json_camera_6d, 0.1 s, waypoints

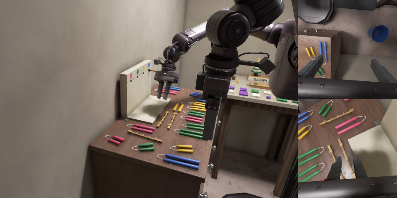R 62 -11 1002, -23 97 -8, -76 -13 63, 26. L 148 52 500, -3 92 40, -37 36 -85, 110. Base. Camera 501, 3 -92 -40
{"right": {"position": [0.062, -0.011, 1.002], "rotation": [-0.605, -0.204, -0.770, -0.763, -0.126, 0.634], "gripper": 0.026}, "left": {"position": [0.148, 0.052, 0.500], "rotation": [0.927, 0.174, -0.331, -0.373, 0.361, -0.855], "gripper": 0.110}, "base": [0.000, 0.000, 0.000]}

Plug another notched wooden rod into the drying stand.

{"right": {"position": [0.064, 0.052, 0.981], "rotation": [-0.273, -0.296, -0.915, -0.927, -0.173, 0.333], "gripper": 0.026}, "left": {"position": [0.147, 0.052, 0.500], "rotation": [0.927, 0.175, -0.331, -0.373, 0.360, -0.855], "gripper": 0.110}, "base": [0.000, -0.001, -0.001]}
